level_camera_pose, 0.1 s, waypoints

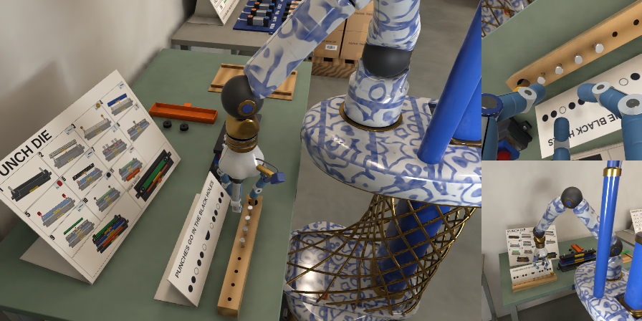R 1 588 546, -1 100 1, -95 -1 -31, 39, tips 0 -28 147, 24 14 147, -24 14 147. Base. Camera 1530, 0 66 75, 100 0 0
R500647387499600501405499469039t500500500i500500500m500500500 B500500500

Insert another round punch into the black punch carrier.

R501651372498600500405498468039m500500501 B500501500
